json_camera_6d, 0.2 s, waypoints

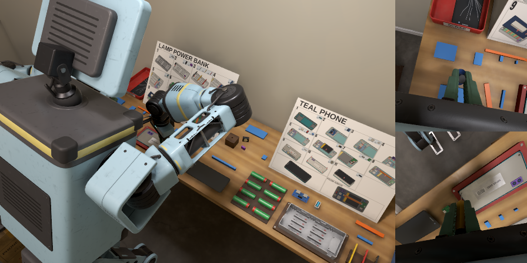R -132 42 1279, 0 67 75, -54 -63 56, 13. L -377 -147 1463, 26 34 90, 81 43 -39, 10. Base. Camera 1075, -1 -67 -75
{"right": {"position": [-0.132, 0.042, 1.279], "rotation": [-0.845, 0.401, -0.355, -0.535, -0.630, 0.563], "gripper": 0.013}, "left": {"position": [-0.377, -0.147, 1.463], "rotation": [0.522, -0.837, 0.162, 0.812, 0.430, -0.395], "gripper": 0.010}, "base": [0.000, 0.000, 0.000]}

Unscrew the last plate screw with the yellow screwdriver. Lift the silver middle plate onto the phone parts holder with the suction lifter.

{"right": {"position": [-0.132, 0.042, 1.279], "rotation": [-0.933, -0.269, 0.238, 0.360, -0.696, 0.621], "gripper": 0.000}, "left": {"position": [-0.377, -0.146, 1.463], "rotation": [0.522, -0.837, 0.162, 0.812, 0.430, -0.395], "gripper": 0.000}, "base": [0.000, 0.000, 0.000]}
